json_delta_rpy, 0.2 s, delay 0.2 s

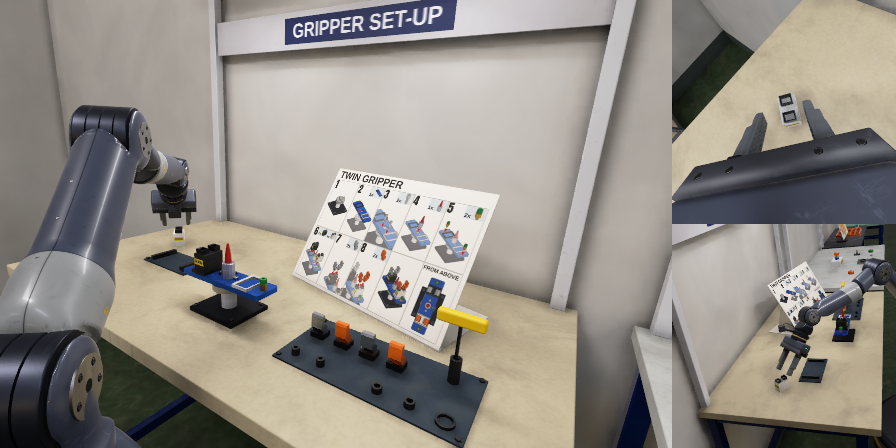R 596 530 79, 39 54 -74, 81 -58 0, 52. Base. Camera -42 -423 373, 82 51 -26, 54 -84 5

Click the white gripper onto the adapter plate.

{"arm": {"position": {"x": 4.7, "y": 5.3, "z": -13.5}}}
